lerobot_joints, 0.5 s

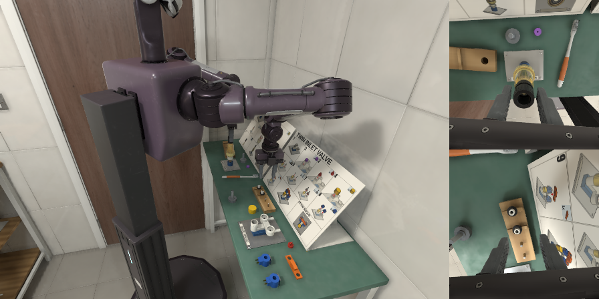R joints 100 55 -125 118 -64 -7 104, 384 -239 121, 0 0 -100, 72 -70 0, 45. L joints 99 17 -112 92 -71 8 121, 478 46 175, 1 0 -100, -69 -72 -1, 37. Torso joints 860. Base. Camera -348 -632 701, 66 57 -49, 66 -75 0
{"right_j1.pos": 100.1, "right_j2.pos": 55.1, "right_j3.pos": -124.5, "right_j4.pos": 118.4, "right_j5.pos": -63.9, "right_j6.pos": -7.2, "right_j7.pos": 104.1, "right_grip.pos": 41, "left_j1.pos": 99.3, "left_j2.pos": 17.1, "left_j3.pos": -111.7, "left_j4.pos": 92.3, "left_j5.pos": -70.6, "left_j6.pos": 7.6, "left_j7.pos": 121.0, "left_grip.pos": 34, "t1.pos": 859.7, "forward.pos": 0.0, "left.pos": 0.0, "turn_left.pos": 0.0}

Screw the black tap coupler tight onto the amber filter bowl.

{"right_j1.pos": 100.0, "right_j2.pos": 55.1, "right_j3.pos": -124.6, "right_j4.pos": 118.3, "right_j5.pos": -63.8, "right_j6.pos": -7.2, "right_j7.pos": 104.1, "right_grip.pos": 41, "left_j1.pos": 97.8, "left_j2.pos": 17.5, "left_j3.pos": -109.9, "left_j4.pos": 91.8, "left_j5.pos": -72.2, "left_j6.pos": 6.4, "left_j7.pos": 152.5, "left_grip.pos": 34, "t1.pos": 860.5, "forward.pos": 0.0, "left.pos": 0.1, "turn_left.pos": 0.0}
